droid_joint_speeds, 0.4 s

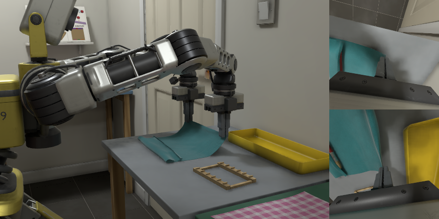R joints 110 11 -119 62 -61 78 -48, 551 -79 62, 1 0 -100, 100 3 1, 2. L joints 100 26 -99 72 100 -89 -43, 542 146 61, 1 0 -100, 100 3 1, 2. Torso joints 234. Base. Camera -8 -978 347, 37 91 -20, 93 -38 -1

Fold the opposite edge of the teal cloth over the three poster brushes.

[0.52, 0.31, 0.08, 0.79, 0.18, 0.12, 0.39, 0.97, 0.33, 0.30, 0.15, 0.71, 0.24, -0.28, 0.44, 0.97, 0.001, 0.000, 0.000, 0.000]
